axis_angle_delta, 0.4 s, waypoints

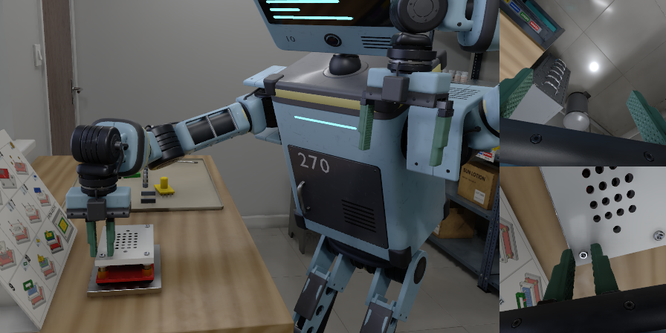R 611 -162 87, -1 0 -100, -82 57 1, 20. L 331 277 337, 0 0 -100, 0 100 0, 110. Base. Camera 994 616 491, -68 -68 -26, -72 70 5

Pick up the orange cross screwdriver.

right position: -1.0 -2.3 5.1; rotation: 0.00 -0.01 1.00 7.1; gripper: 2.4
left position: 0.0 0.0 0.0
base: 0.0 0.0 0.0
